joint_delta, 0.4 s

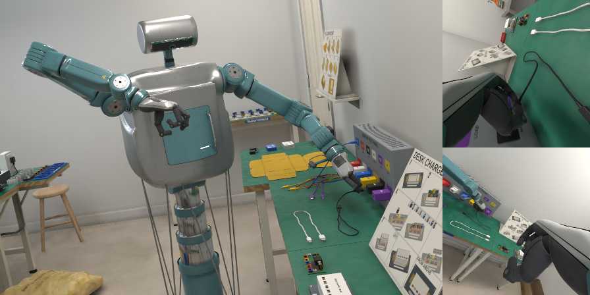R joints -23 130 27 133 77 -14 43, 424 -150 1171, 18 19 -97, 68 68 26, 18, tips 17 24 106, 17 70 108, 7 44 74. L joints 31 50 -41 86 23 -40 2, 562 401 871, 27 42 -87, -89 45 -5, 5, tips 18 -33 106, 18 -60 108, 6 -46 63. Torso joints 379. Base. Camera 1900 -671 1424, -90 40 -20, 43 89 -15

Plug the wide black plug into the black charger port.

R500500500500500500500501t500500500i500500500m500500500 L506501497488511507490495t500493496i501510494m500500500 B500500500
